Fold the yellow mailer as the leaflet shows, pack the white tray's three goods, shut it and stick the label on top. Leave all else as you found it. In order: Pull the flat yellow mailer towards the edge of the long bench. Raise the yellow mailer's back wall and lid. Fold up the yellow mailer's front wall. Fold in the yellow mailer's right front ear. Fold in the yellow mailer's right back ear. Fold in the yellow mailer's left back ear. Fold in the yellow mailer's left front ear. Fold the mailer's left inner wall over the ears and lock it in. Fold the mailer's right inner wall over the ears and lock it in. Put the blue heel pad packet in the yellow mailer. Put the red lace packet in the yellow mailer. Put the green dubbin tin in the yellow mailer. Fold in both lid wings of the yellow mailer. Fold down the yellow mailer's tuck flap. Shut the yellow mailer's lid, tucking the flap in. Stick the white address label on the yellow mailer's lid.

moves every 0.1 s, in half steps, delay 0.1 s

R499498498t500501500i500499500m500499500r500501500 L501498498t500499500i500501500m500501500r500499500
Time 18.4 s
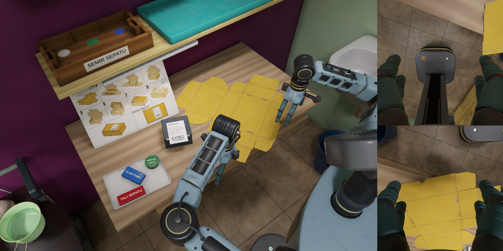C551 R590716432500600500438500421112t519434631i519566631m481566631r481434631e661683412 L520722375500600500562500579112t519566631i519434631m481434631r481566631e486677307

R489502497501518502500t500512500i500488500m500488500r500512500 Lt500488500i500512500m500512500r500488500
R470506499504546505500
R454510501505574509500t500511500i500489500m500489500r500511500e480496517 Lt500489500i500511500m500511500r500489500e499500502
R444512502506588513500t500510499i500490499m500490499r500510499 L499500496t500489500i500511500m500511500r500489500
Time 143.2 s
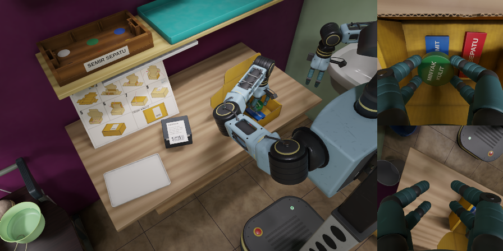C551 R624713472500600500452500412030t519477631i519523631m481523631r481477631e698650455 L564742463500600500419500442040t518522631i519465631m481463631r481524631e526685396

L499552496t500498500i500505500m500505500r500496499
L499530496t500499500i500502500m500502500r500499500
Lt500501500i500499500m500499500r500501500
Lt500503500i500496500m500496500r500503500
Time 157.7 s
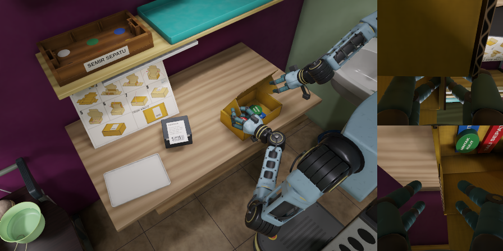C551 R588710468462575554417497445055t519464631i519535631m481535631r481465631e671635466 L538727443439507579421502439000t518511629i519498629m481496631r481509630e548722327

R564440545434532476500
R542442550439542485500
R520446552448552493500
R495452558460564498500e473490500
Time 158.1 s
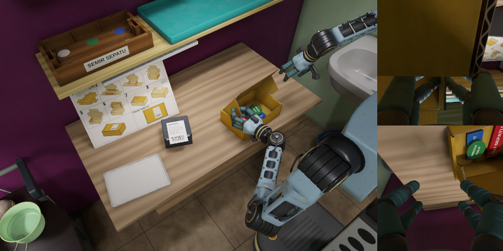C551 R599702474479593531408492462059t519462631i519537631m481538631r481462631e684634465 L538727443439507579421502439000t518511629i519498629m481496631r481509630e548722327

R475454562466570500500e448484501
R461456564472574498500
R453458560475576499500
R450464549476576497500
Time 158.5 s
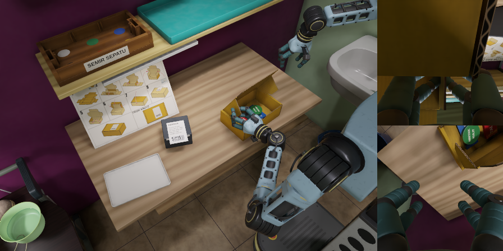C551 R596693485489598514401489506059t519462631i519537631m481538631r481462631e675632465 L538727443439507579421502439000t518511629i519498629m481496631r481509630e548722327

R445468531480576498500
R435476507482576497500e404494487
R425482481486578496500e402494480
R418490458488578495500e400496474
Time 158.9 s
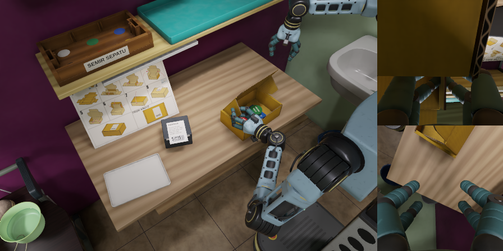C551 R587689490496600505412494548059t519462631i519538631m481538631r481462631e660631463 L538727443439507579421502439000t518511629i519498629m481496631r481509630e548722327

R412496443490574495500e398502468
R403502427493556498500e397506464
R392506414496536499500e397512456
R392508407e399516451 Li500521488m500532475
